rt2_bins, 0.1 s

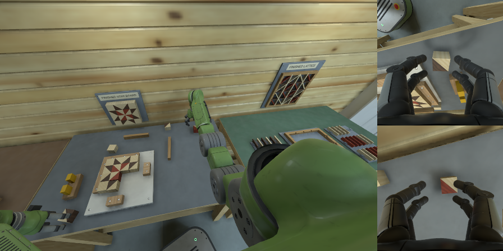R 667 -411 87, 18 -8 -98, -53 -85 -3, 54, tips 18 -35 146, 18 35 146, -18 35 147, -18 -35 147. L 466 381 70, 17 -12 -98, 58 82 0, 54, tips 18 35 147, 18 -35 147, -18 -35 146, -18 35 147. Base. Camera 105 -42 718, 62 -36 -70, -50 -86 0

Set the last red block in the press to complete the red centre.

0 130 122 124 128 128 133 145 128 128 128 128 128 128 128 128 128 128 128 128 128 128 128 128 128 128 146 128 128 128 128 128 128 128 128 128 128 128 128 128 128 128
